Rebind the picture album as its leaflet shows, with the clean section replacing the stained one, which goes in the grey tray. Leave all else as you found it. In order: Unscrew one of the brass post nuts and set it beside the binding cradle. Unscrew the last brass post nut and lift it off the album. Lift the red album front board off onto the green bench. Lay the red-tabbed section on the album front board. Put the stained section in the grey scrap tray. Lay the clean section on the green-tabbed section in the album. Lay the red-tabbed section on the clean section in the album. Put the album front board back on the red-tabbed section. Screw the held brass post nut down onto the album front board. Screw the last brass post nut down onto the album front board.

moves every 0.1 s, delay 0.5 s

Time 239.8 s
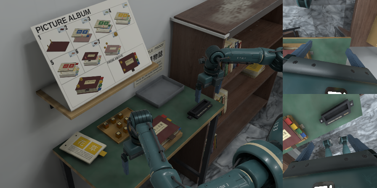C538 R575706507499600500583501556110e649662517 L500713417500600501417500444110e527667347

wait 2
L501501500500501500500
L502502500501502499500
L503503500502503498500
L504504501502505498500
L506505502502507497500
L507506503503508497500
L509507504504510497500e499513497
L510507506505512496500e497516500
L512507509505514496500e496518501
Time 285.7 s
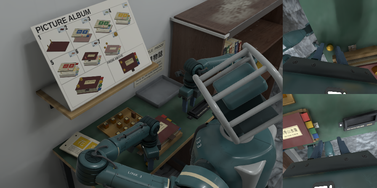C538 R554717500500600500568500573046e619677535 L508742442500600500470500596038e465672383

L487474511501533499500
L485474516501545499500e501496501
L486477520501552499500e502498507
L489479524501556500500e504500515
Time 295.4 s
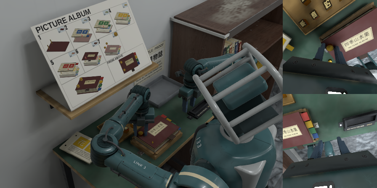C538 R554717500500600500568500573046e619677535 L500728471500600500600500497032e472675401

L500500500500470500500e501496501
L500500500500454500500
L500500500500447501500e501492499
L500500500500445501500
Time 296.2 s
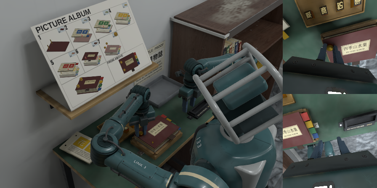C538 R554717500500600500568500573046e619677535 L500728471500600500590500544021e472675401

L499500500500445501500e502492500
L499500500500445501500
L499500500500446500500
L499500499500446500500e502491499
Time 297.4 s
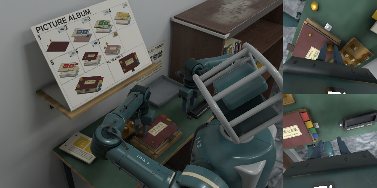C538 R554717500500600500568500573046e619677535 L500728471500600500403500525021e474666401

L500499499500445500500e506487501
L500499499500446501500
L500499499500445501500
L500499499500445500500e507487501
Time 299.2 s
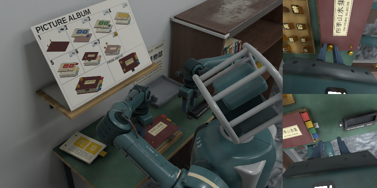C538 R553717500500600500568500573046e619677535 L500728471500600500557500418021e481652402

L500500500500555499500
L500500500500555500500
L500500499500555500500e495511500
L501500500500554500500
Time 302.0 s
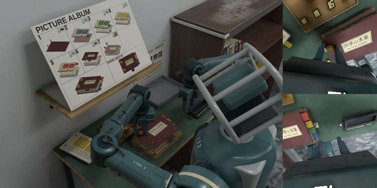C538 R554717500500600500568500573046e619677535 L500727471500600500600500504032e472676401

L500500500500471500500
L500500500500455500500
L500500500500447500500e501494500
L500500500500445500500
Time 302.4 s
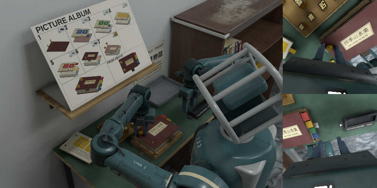C538 R553717500500600500568500573046e619677535 L500727471500600500600500493032e472675401

L500500500500445500500
L500500500500445500500e502492501
L500500500500445500500
L500500500500444501500
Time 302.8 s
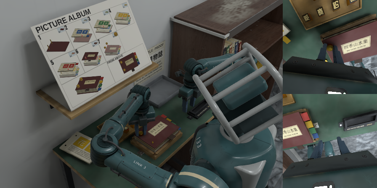C538 R554717500500600500568500573046e619677535 L500727471500600500594500533021e472675401

L500500500500445501500e502492500
L500500500500445500500
L500500500500446500500
L500500500500446500500e502492500
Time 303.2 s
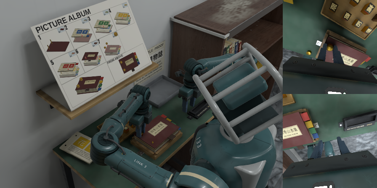C538 R553717500500600500568500573046e619677535 L500727471500600500541500591021e472672401

L500500499500445500500
L500500499500445500500
L500500499500445500500e503491500
L500500499500446500500
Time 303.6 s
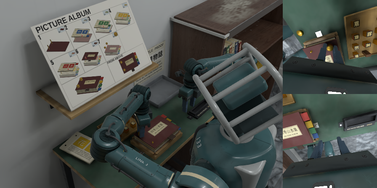C538 R554717500500600500568500573046e619677535 L500727471500600500460500592021e473669401

L500500499499446500500
L500500499499445500500e504489500
L500500499500445501500
L500499499500446501500
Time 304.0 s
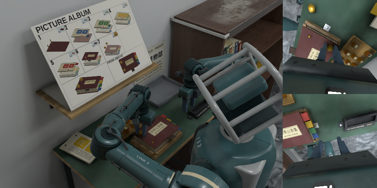C538 R554717500500600500568500573046e619677535 L500727471500600500406500534021e474666401

L500499499500446500500e505489501
L500499499499445500500
L500499499499445500500e507487501
L500499499500446500500
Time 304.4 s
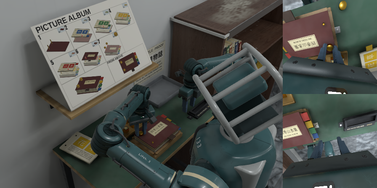C538 R553717500500600500568500573046e619677535 L500727471500600500411500454021e475662401

L500499500500446501500
L500499500500449501500e508487502
L500499500500467500500
hold
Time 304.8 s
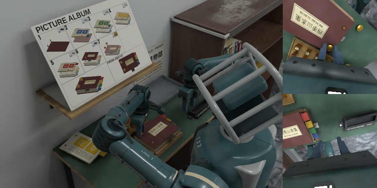C538 R554717500500600500568500573046e619677535 L500727471500600500472500404021e477658401

hold
hold
L500499500500500500500
L500499500500501500511
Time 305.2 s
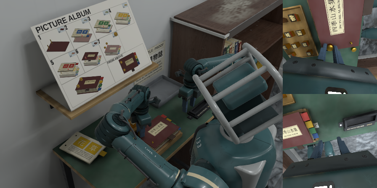C538 R553717500500600500568500573046e619677535 L500727471500600500549500413021e480653401

L500499500500505500500
L500500500500512500500
L500501500500529500500
L500501499500546500500e495509500
L500500500500553500500
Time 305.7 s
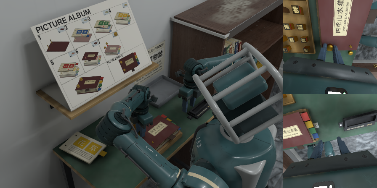C538 R553717500500600500568500573046e619677535 L500727471500600500557500418021e481652402

L500500500500554500500
L500500500499554500500e495511500
L500501500499554500500
L500500500500555500500
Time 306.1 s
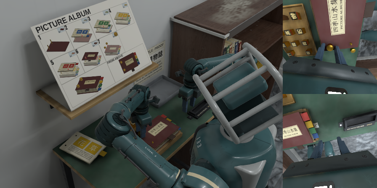C538 R554717500500600500568500573046e619677535 L500727471500600500538500407032e479654401

L500500500500554499500e496509499
L500500500500555499500
L500500500500555500500
L500501500500555500500e497508500
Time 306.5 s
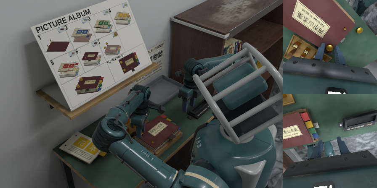C538 R553717500500600500568500573046e619677535 L500727471500600500460500408032e477658401

L500500500500555500500
L500500500500555500500
L500501500500555500500e498507500
L500501500500554500500
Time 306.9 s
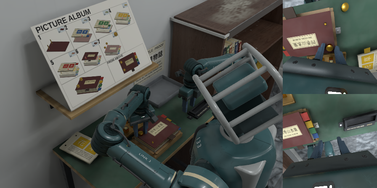C538 R554717500500600500568500573046e619677535 L500727471500600500406500467032e475663401

L500500500500555500500
L500500500500554500500e499506501
L500500500500554500500
L500499500500555500500
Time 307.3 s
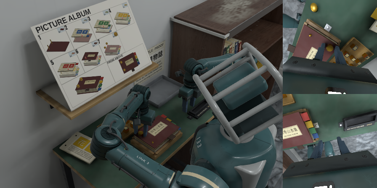C538 R554717500500600500568500573046e619677535 L500727471500600500411500546032e474667401

L500500500500555500500e499505500
L501501500500554499500
L501500500500554500500
L500500500500555500500e500504502
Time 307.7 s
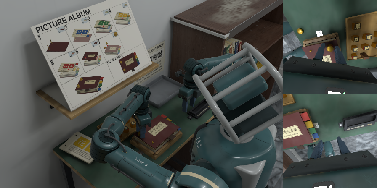C538 R553717500500600500568500573046e619677535 L500727471500600500472500596032e473670401

L500500500500554500500
L500500500500554500500
L500501500500551500500e500504501
L500500500500533500500
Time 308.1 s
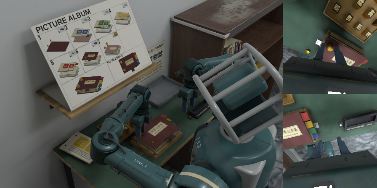C538 R554717500500600500568500573046e619677535 L500727471500600500551500586032e472673401

L500500500
hold
L500500500500500500500
hold
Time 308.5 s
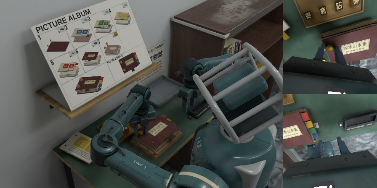C538 R554717500500600500568500573046e619677535 L500727471500600500597500522032e472675401

L500500500500499500468
L500500500500495500500
L500500500500488500500
L500500500500471500500
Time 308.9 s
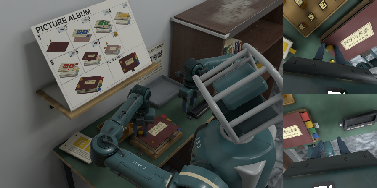C538 R553717500500600500568500573046e619677535 L500727471500600500600500493032e472676401

L500500500500454500500e501495501
L500500500500447500500
L500500500500446500500
L500500500500445500500e501495500
L500500500500445500500
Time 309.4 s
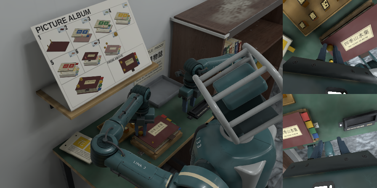C538 R554717500500600500568500573046e619677535 L500727471500600500600500502021e472676401

L499500500500445500500e502492501
L499500500500446501500
L499500500500445501500
L499500500500445500500e502492500
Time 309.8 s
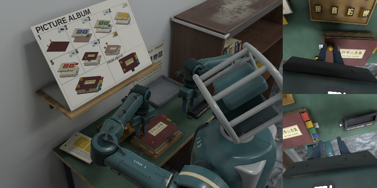C538 R554717500500600500568500573046e619677535 L500727471500600500573500568021e472674401

L499500500500445500500
L499500500500445501500
L499500500500445501500e502492500
L499500499500446500500
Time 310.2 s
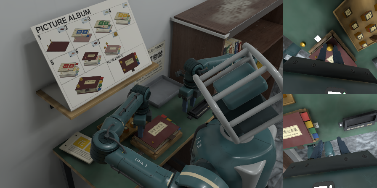C538 R554717500500600500568500573046e619677535 L500727471500600500500500600021e473671401

L499500499500446500500e503490500
L499500499500445500500
L500500499499445501500
L500500499499445501500e504490501
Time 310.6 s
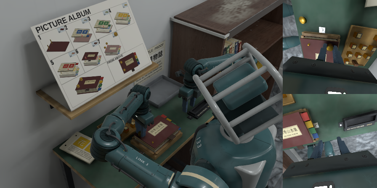C538 R554717500500600500568500573046e619677535 L500727471500600500427500568021e473668401

L500500499500445500500
L500500499500445500500e505488500
L500500499500445501500
L500499499500445501500
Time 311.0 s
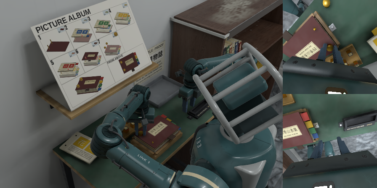C538 R554717500500600500568500573046e619677535 L500727471500600501400500494021e474665401

L500499499500445500500e506488501
L500499500500446500500
L500499500499445500500
L500499500500449500500e508487502
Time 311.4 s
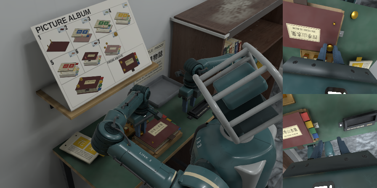C538 R554717500500600500568500573046e619677535 L500727471500600500436500423021e476660401

L500499500500468500500
L500499500500488500500
hold
hold
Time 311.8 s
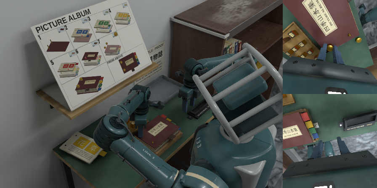C538 R554717500500600500568500573046e619677535 L500727471500600500512500401021e478656401

L500499500500505500511
L500499500500513500500
L500500500500530500500
L500501500500546500500e494510500
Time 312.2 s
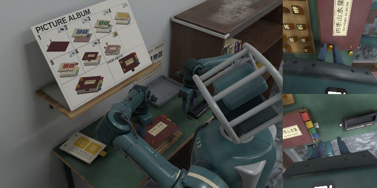C538 R553717500500600500568500573046e619677535 L500727471500600500557500418021e480652401

L500501500500553500500
L500500500500555500500
L500500500500554500500e495511500
L500500500500554500500
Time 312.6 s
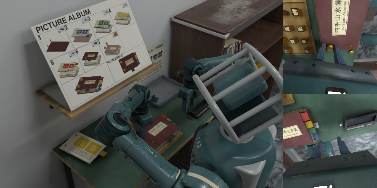C538 R554717500500600500568500573046e619677535 L500727471500600500550500413031e480653401

L501500499500555500500
L500500500500555500500e497509500
L500500500499554500500
L500500500499555500500
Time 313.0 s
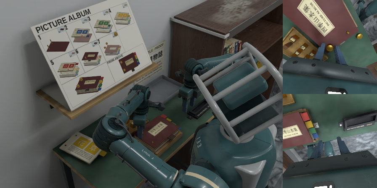C538 R554717500500600500568500573046e619677535 L500727471500600500478500402032e477658401

L500501500500555500500e497508500
L500500500500554499500
L500500500500555499500
L500500500500555500500e498507500
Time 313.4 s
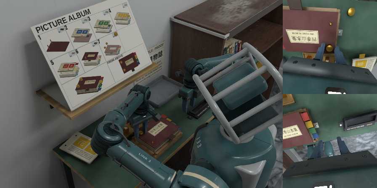C538 R553717500500600500568500573046e619677535 L500727471500600500414500448032e475662401

L500500500500554500500
L500499500500555500500e499505501
L500501500500555500500
L500501500500555500500
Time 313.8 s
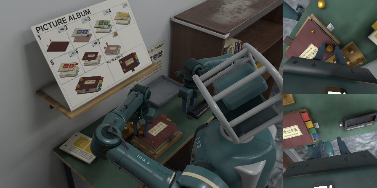C538 R553717500500600500568500573046e619677535 L500727471500600500404500526032e474666401

L500500500500555500500e499505500
L500500500500555499500
L500500500500555499500
L500500500500555500500e499505500
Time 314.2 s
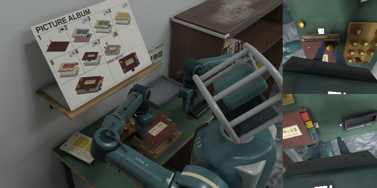C538 R554717500500600500568500573046e619677535 L500727471500600500453500588032e473670401

L500500500500555500500
L501500500500555500500
L500500500500554500500e500503501
L500500500500551500500
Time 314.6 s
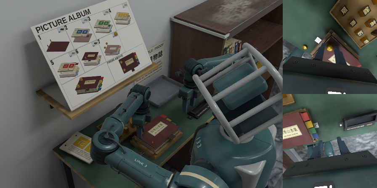C538 R554717500500600500568500573046e619677535 L500727471500600500532500595032e472672401

L500500500500532500500
L500500500500512499500
hold
hold
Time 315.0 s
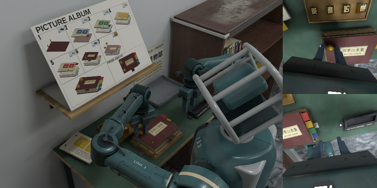C538 R554717500500600500568500573046e619677535 L500727471500600500591500541032e472675402

L500500500500495500468
L500500500500487500500
L500500500500470501500e501494500
L500500500500454501500
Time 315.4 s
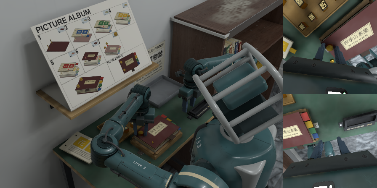C538 R554717500500600500568500573046e619677535 L500727471500600500600500493032e472676402

L500500500500448500500
L500500500500446500500e501494500
L500500500500446501500
L500500500500446501500
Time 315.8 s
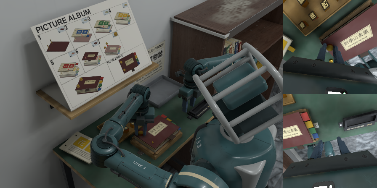C538 R554717500500600500568500573046e619677535 L500727471500600500600500502022e472676401

L500500500500444500500e501494500
L499500500500445500500
L499500500500446501500
L499500500499445501500e502493500
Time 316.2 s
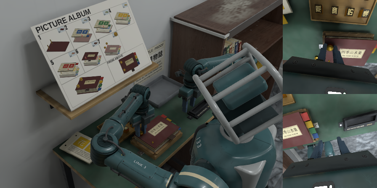C538 R554717500500600500568500573046e619677535 L500727471500600500573500569021e472674401

L499500500500445500500
L499500500500446500500e502491499
L499500500500445500500
L500500499500445501500
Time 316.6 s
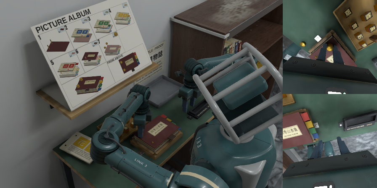C538 R554717500500600500568500573046e619676535 L500727471500600500501499600021e473671401

L500500499499445500500e503490500
L500500499499446500500
L500500499500446501500
L500500499500445501500e504489500
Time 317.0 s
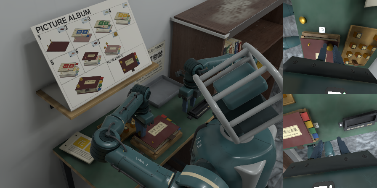C538 R554717500500600500568500573046e619677535 L500727471500600500427500569021e473668401

L500500499499445500500
L500500499499446500500
L500500500500446501500e505489501
L500500500500445501500
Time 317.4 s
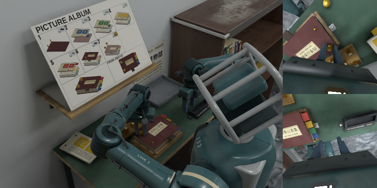C538 R554717500500600500568500573046e619677535 L500727471500600500400500494021e474665401

L500500500500445500500e506487500
L500499500500445500500
L500499500500445500500
L500500500500449500500e506489500
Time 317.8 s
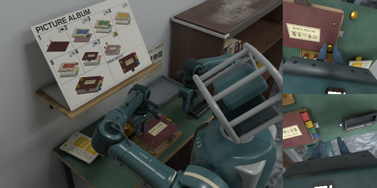C538 R554717500500600500568500573046e619677535 L500727471500600500436500424021e476661401

L500500500500468500500
hold
hold
hold
